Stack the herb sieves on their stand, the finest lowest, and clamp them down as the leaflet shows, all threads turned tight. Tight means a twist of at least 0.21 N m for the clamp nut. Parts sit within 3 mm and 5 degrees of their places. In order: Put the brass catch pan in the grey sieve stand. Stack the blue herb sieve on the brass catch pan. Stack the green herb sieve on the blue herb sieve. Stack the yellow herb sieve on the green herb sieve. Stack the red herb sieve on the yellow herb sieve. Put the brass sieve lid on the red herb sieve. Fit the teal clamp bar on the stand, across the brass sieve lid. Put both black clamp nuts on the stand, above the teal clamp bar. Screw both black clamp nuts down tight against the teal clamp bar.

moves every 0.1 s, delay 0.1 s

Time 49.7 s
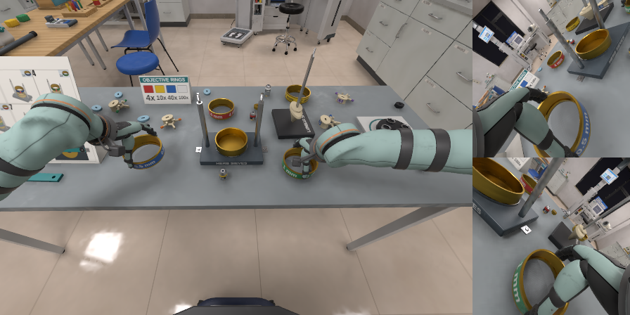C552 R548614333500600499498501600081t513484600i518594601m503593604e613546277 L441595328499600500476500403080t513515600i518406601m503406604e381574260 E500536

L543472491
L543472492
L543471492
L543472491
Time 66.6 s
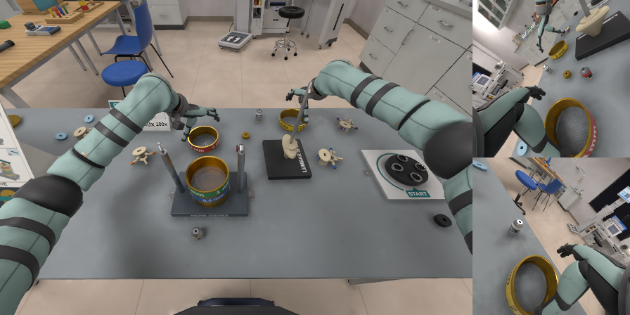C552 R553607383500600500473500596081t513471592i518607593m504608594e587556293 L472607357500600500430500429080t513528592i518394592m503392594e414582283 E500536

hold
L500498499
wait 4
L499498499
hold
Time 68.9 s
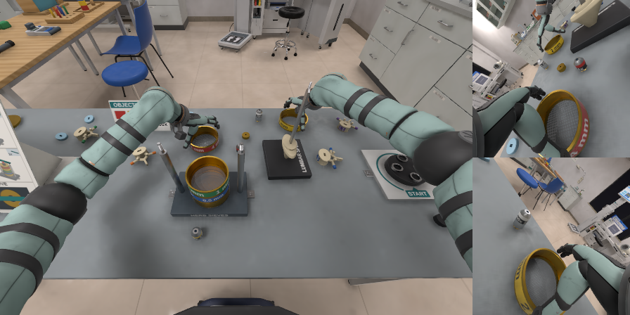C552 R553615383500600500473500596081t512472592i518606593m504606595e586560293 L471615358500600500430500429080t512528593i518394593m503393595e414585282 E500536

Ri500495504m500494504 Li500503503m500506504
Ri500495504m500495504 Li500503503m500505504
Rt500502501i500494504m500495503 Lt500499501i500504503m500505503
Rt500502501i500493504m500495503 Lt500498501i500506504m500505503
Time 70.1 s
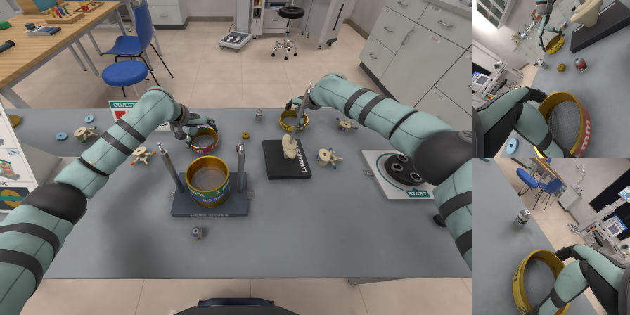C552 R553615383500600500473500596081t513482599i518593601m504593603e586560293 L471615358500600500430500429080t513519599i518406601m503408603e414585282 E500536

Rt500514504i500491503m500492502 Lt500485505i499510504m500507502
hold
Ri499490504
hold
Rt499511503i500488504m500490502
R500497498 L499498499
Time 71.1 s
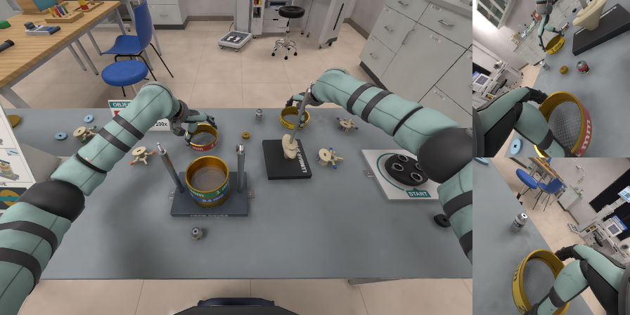C553 R553608383500600500473500596081t513484600i518594601m504594604e588555292 L471609357500600500430500429080t513517600i518405601m503408604e413582282 E500536

R498448497t498511503e499477501 L500454498
R495445495e498476500 L500450499
R488446492e495475501 L500450499t498487503i500512503m501507501
R479451487 L500452499
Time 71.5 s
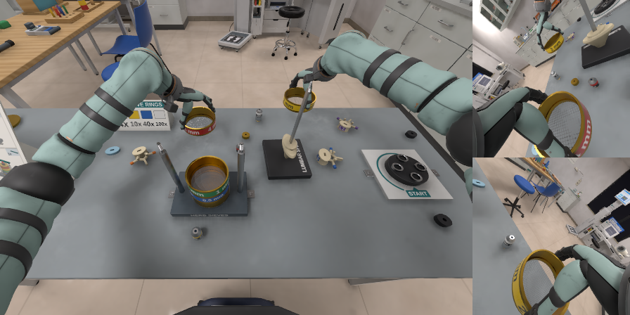C552 R550586382500600500473500596081t513484600i518594601m504593604e589544292 L471589357500600500430500429080t513517600i518405601m503408604e413571287 E500536

R469460480 L499458499
R462470476 L499467498
R457479473 L500477498m501509501
R456485470500500500500 L500486499
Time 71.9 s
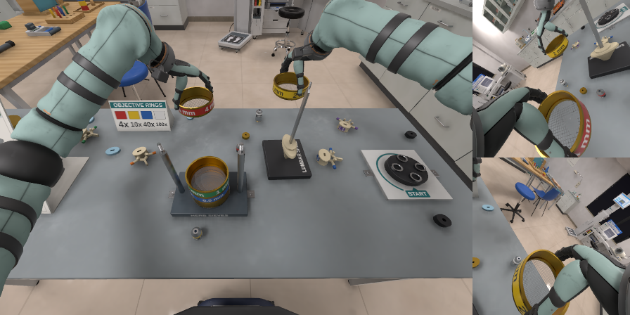C552 R537573374500600500473500596081t513484600i518594601m504593604e588537292 L471575357500600500430500429080t512516600i518405601m503407604e413564289 E500536

R457487467
R458489464
R461490462
R463490459e488483500
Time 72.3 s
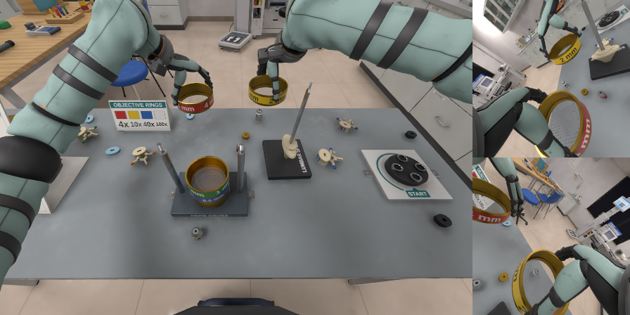C552 R518569359500600501473499596081t513484600i518594601m504593604e586531292 L471573358500600500430500429080t512516600i519405601m504407604e414562290 E500536

R465489457e488482499
R467488456t498510503m501491502
R469487456 Lt499489503m500509502
R470487455
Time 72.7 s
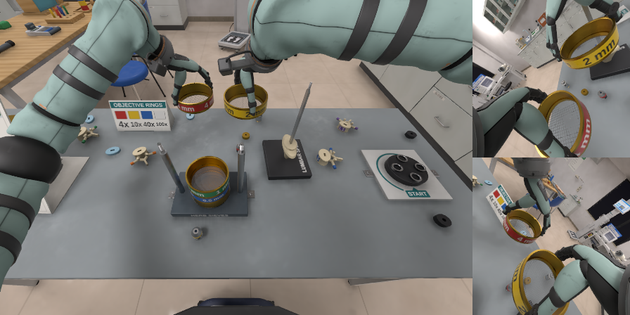C552 R502564338500600501473499596081t512483600i518594601m504593604e579521291 L471573358500600500430500429080t512516600i519405601m504407604e414562290 E500536

R470487454
R471491454
R470497454
R474510459
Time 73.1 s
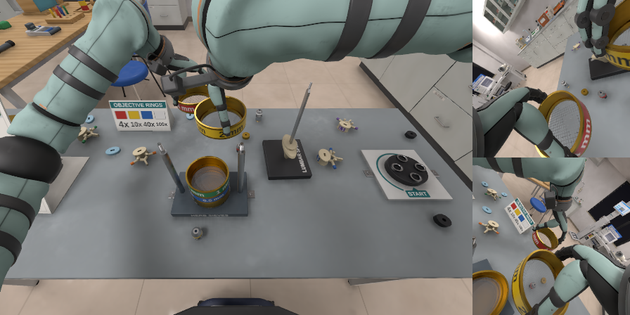C552 R489561318500600501473499596081t512483600i518594602m504593604e570512289 L471573358500600500430500429080t512516600i519405601m504407604e414562290 E500536

R480528468
R487538479
R495540490 Lt500489503i498512504
R500533497t500510502i498489503m499491501
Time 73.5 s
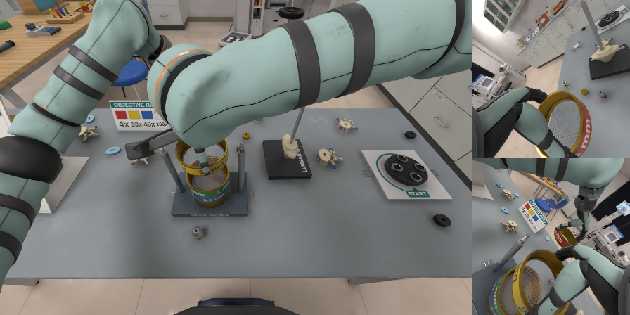C552 R482577308500600500473500596081t512483600i518594602m504593604e562516292 L471574358500600500430500429080t513516600i518405601m504407604e414562290 E500536

R501522498 L501497498
R501511498
R501503498
Rt498508502i500487504
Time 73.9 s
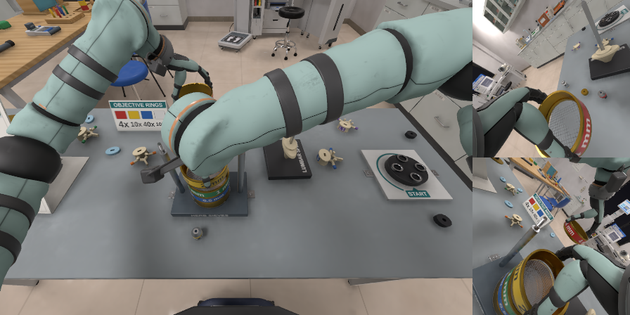C552 R482583308500600500473500596081t514485600i517594601m503594604e561520293 L471573358500600500430500429080t513516600i518405601m503407604e414562290 E500536

hold
Lt498490502i500512504
hold
hold
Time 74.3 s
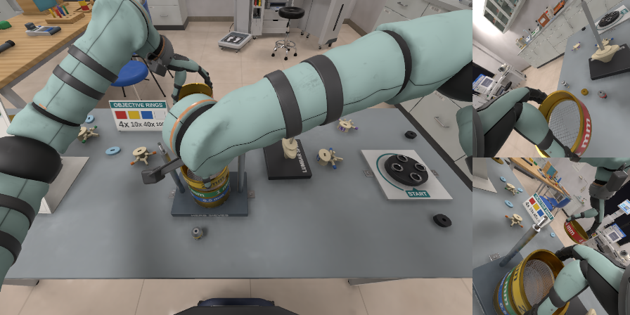C552 R482584308500600500473500596081t513484600i517594601m503593604e561520293 L471573358500600500430500429080t513516600i518405601m503407604e414562290 E500536

R500498499
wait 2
Rt497508502i500488504m501490502
hold
R501498499
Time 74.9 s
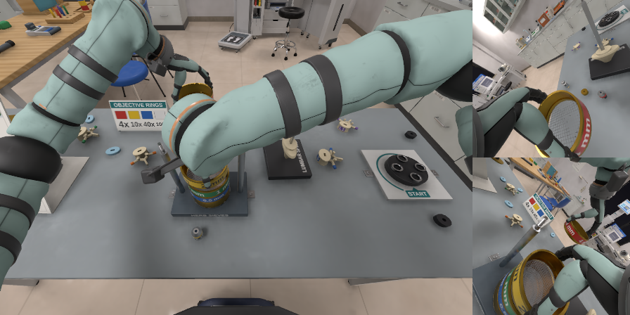C552 R482584308500600500473500596081t513484600i518594601m504593604e561520293 L471573358500600500430500429080t513515600i518405601m503407604e414562290 E500536

R502498499 L502498499
Lt497492502i499514504m501510501
hold
hold
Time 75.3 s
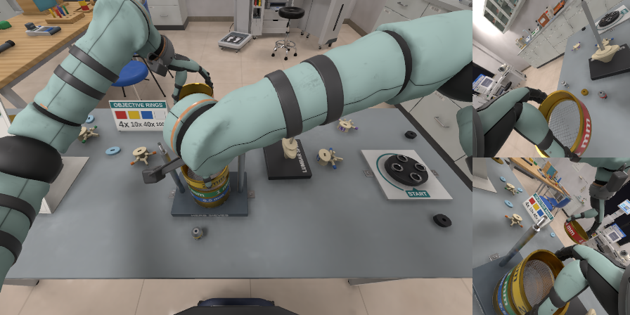C552 R483584308500600500473500596081t512484600i518594601m504593604e561520293 L471573358500600500430500429080t513516600i518405601m504407604e414562290 E500536

R501502500
R501506500500500501500
R501507499
R501506499
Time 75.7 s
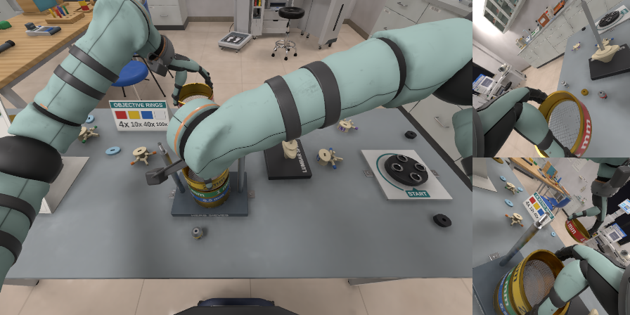C552 R483586308499600500473500596081t512484600i518594601m504593604e561521294 L471573358500600500430500429080t512517600i518406601m504408604e414562290 E500536

R501505499
R501503498
R501501498
hold
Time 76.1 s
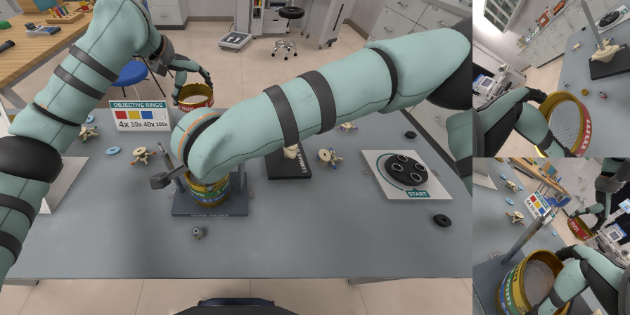C552 R483588308499600500473500596081t512484600i518594601m504593604e561523294 L471573358500600500430500429080t512517600i518406601m504408604e414562290 E500536

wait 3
R500499499t499504501i500494502m500495501
R500498499t500501500i500500501m500500501
Rt500499499i500501499m500501499 Lt499491503i499512504
R501497499t499498499i500500499m500501499
R501496499t498498499i500502498m500502498
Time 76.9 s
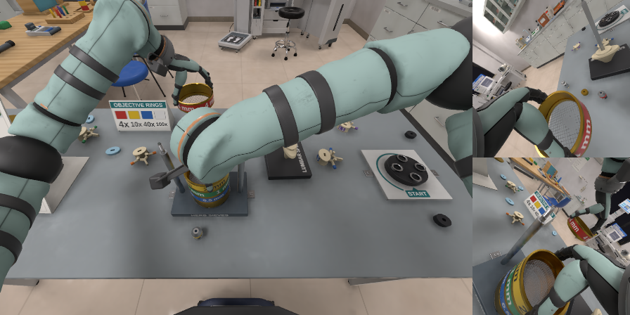C552 R483588308499600500473500596081t513483599i518598600m504595604e561523294 L471574358500600500430500429080t512517600i518406601m504408604e414562290 E500536

R501496498t500498499i500504497m500503498
R501494498t500493495i500510492m500510493
R501489499t501490492i500510490m500511491
R504481499t501493494i500508492
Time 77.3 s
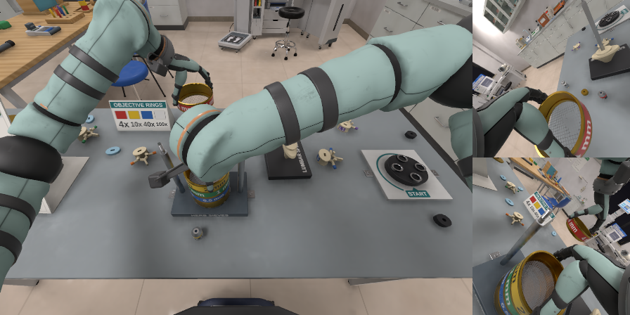C552 R483586308499600500473500596081t512476596i518602597m504601599e561521294 L471573358500600500430500429080t512518600i518406601m504408604e414562290 E500536

R509473499i500504496
R519469500i500501500
R529467501 L501498496
R534468501 L503498488501499501500t500490503i499511504m500508502
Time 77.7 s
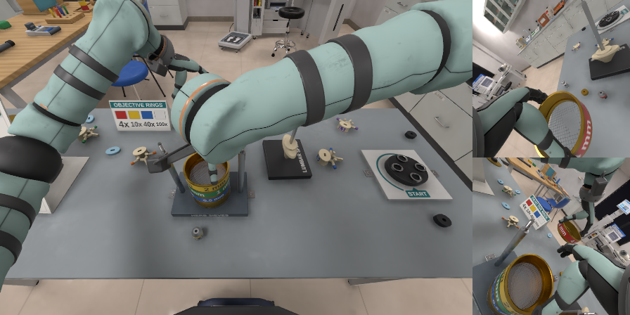C552 R489575309499600500473500596081t513471591i518607592m504607593e571514290 L471573358500600500430500429080t512518600i518406601m504408604e414562290 E500536

R535468500 L506498478501497501500
R535468500 L508498465500495500500e488507493
R534470501 L510498455500494500500
R531473501 L513498450500493500500
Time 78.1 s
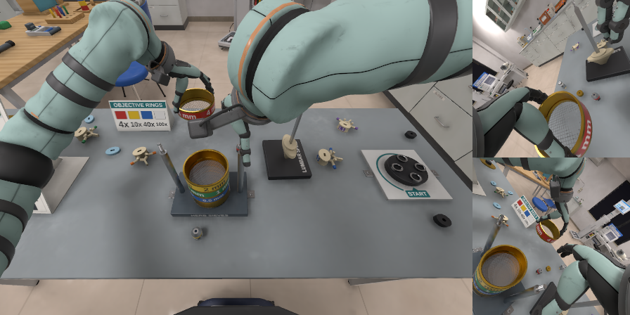C552 R502563310499600500473500596081t513471591i518607592m504607593e583511284 L473574349499600501433500425080t513518600i518406602m503408605e409564288 E500536

R527476500 L514498447500492500500
R519482500 L514498446500492500500
R512489500 L512499447499493501500
R506494500 L509500452499494500500e497489500
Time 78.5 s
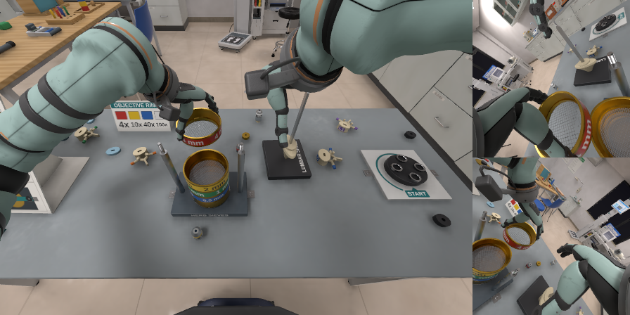C552 R514553311499600500473500596081t513471591i518607593m504607593e596509277 L480574324499600503444502417080t513518600i518406602m503408605e401559284 E500536

L507502460499494500500
L504506473499496500500
L502507486499498500500
L501504494
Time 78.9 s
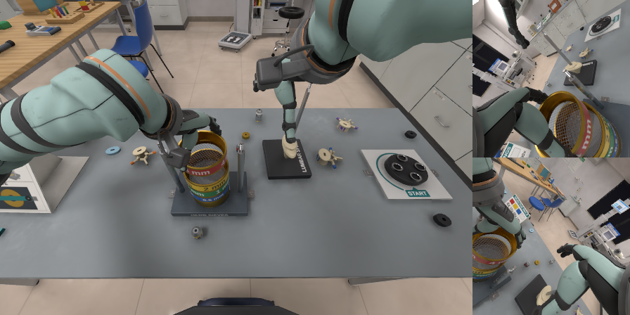C552 R515552311499600500473500596081t513471591i518607593m504607593e596508277 L482576309499600502450501413080t513518600i518406602m503408605e401556284 E500536

hold
hold
hold
hold
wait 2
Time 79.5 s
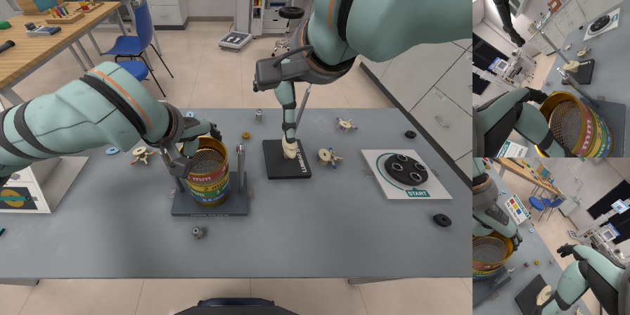C552 R515552311499600500473500596081t513471591i518607593m504607593e596508276 L482577308498600501450501413080t513518600i518406602m503408605e401557284 E500536

hold
hold
L500499500
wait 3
L500501499500499499500t498490503m501508501
